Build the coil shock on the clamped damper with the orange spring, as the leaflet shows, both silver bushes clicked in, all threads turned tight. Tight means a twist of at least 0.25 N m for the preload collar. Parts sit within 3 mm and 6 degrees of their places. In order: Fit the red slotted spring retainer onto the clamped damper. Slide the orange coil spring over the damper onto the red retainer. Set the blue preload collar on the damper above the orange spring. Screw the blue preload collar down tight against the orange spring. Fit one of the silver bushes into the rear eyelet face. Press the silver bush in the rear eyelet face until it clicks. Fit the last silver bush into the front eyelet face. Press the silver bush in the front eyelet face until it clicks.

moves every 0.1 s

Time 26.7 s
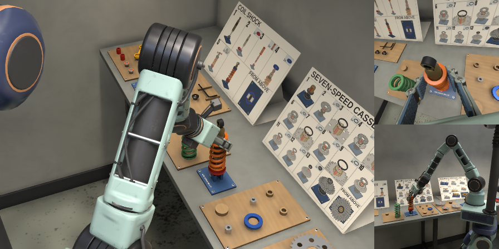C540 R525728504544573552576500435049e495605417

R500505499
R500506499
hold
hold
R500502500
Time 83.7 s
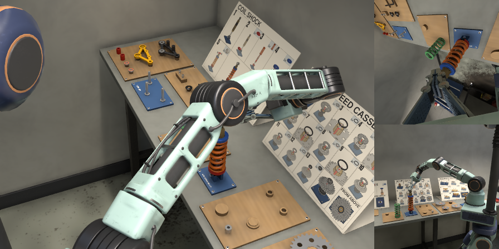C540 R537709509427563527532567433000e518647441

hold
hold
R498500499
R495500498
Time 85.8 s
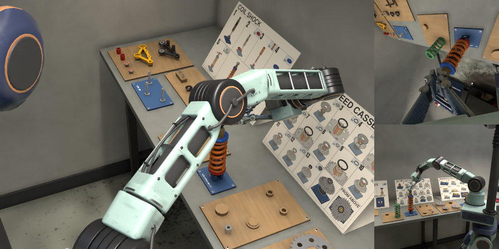C540 R536709508427562528531567433010e517646441

hold
hold
hold
R502499500
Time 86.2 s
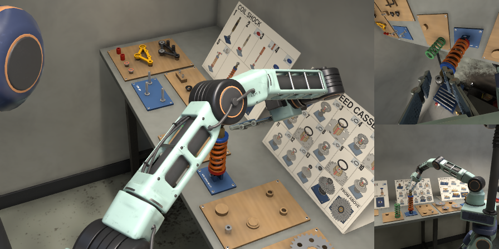C540 R536709508427562528531567433032e517646441

R505497498499501499500
R508497495498503496500
R509497492496505493500
R508501488493508489500
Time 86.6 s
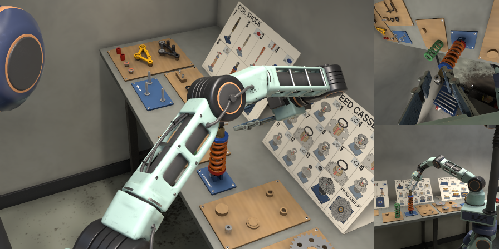C540 R539708506431567529532563429032e516642440

R507507484491512484500
R503512480489514480500
R499516477488514478500
R497520473488514477500
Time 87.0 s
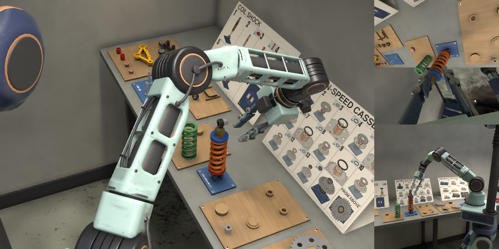C540 R541713498459586529530543415032e496626440

R495523471489514476500
R493525469489513475500
R491526467489513475500
R490527466491513475500e433499497
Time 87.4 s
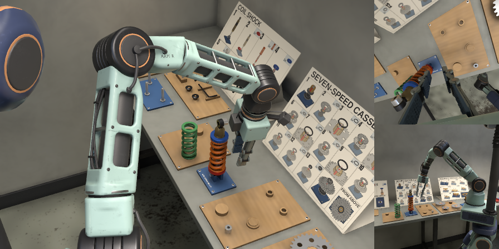C540 R538724485497598521523521405032e469617437

R489529464492512475500
R489528463492512474500
R490528463493512474500
R489528463494512474500
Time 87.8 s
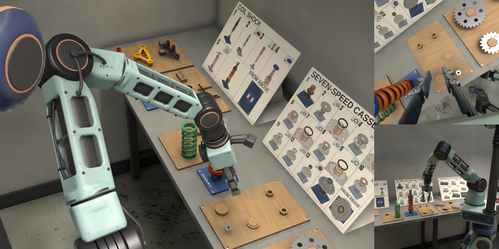C540 R534737468536593508509505401032e440624436

R490526466496511476500
R493521472497509480500
R495515478498507485500
R497509486498505491500
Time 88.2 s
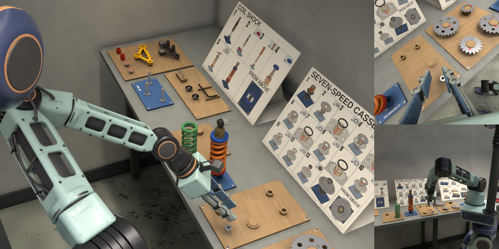C540 R530746456563578498496501400032e414647435

R499504494499502496500
R500502499
hold
hold
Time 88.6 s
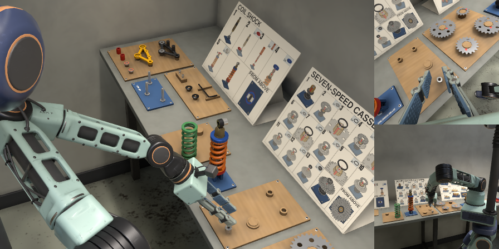C540 R530747454566575496494501400032e411652434

R500506500
R500511500
R500516500
R500517500
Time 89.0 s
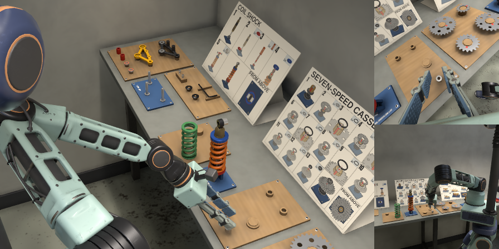C540 R530751454566575496494500400032e412654435

R500516500
R500514501
R501510501
R501507500
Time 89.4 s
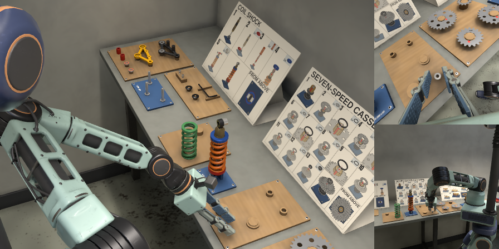C540 R530757454566575496494500400032e413657438

hold
R500501500
hold
R500500500500500500475
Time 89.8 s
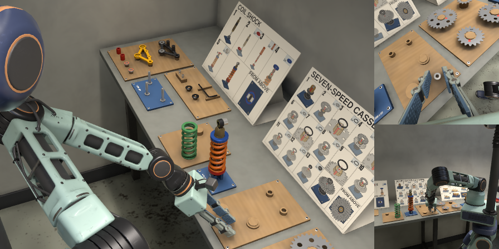C540 R530758454565575496494500400032e414657439

hold
hold
hold
hold
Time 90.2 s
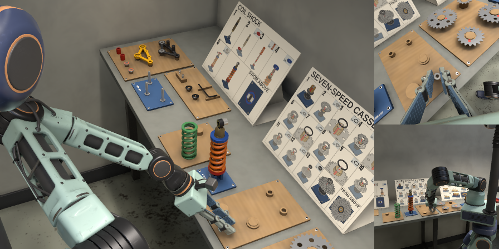C540 R530758454566575496494500400018e414657438

hold
R500497500
R500490500
R500485500
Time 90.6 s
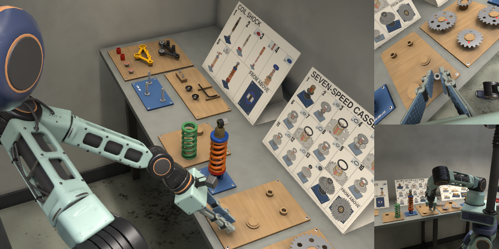C540 R530755454565576496494500400018e413656438

R500484500
R500488500
R500494500
hold
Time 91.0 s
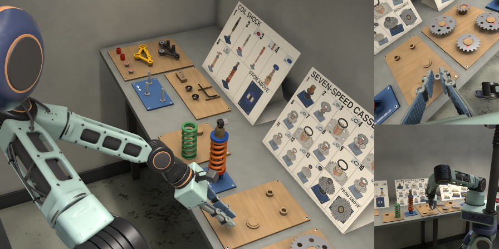C540 R530751454565576496494500400018e412654436

hold
R499498505505505502500
R498495510511510504500
R496492515517516505500
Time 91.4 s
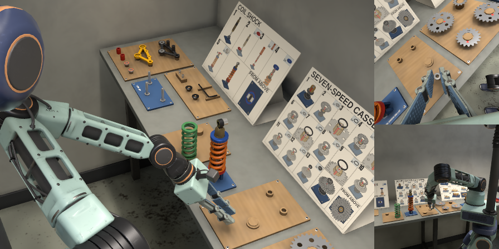C540 R529750457562578498483511402018e413652436

R494491519521520507500
R492488524525523508500
R492486525527524509500
R489485527528525510500
